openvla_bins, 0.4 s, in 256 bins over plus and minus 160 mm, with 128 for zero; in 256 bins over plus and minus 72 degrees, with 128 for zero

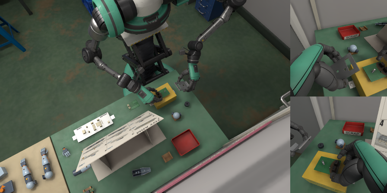R 72 -9 1076, 61 0 79, 49 78 -38, 26, tips 15 18 124, 15 75 125, 6 43 74, -10 40 66, -21 39 60. L 210 -62 1071, -45 60 67, -48 -79 38, 51, tips 15 -12 124, 24 -78 125, 7 -78 125, -10 -42 56, -22 -42 51. Base. Camera 1070, -6 -40 -91

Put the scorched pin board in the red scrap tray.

129 128 130 128 128 128 58 128 131 128 128 125 128 128 128 128 128 128 128 128 128 128 128 128 128 128 128 128 97 128 128 128 128 128 128 128 128 128 128 128 128 128 128 128 128 128 128
